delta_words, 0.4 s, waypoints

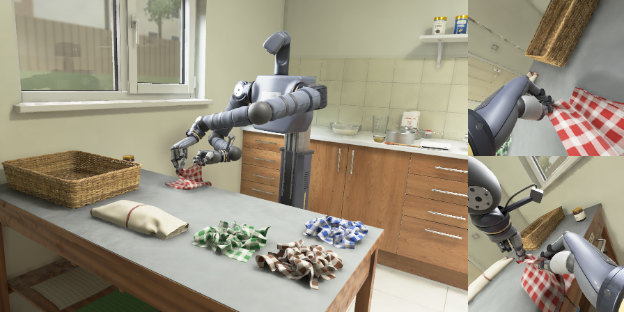R -151 371 1587, -37 27 -89, -93 -18 33, 0, tips 15 36 127, 24 47 125, 6 47 125, -10 43 56, -22 42 51. L -219 368 1476, 3 96 -29, 83 14 54, 0, tips 15 -38 125, 25 -49 125, 7 -52 127, -10 -43 56, -22 -42 51. Base. Camera 463, 1 21 98, 100 -4 0

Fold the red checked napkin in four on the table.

R left 22 down 30 away 16 tipnear 3 cw 1 tipright 8t505549475i492482490m498482488r499500500l501499500 L left 23 down 29 away 13 tipnear 4 cw 1 tipright 2t506457477i492519491m497522486r500500500l500500500 B500500500
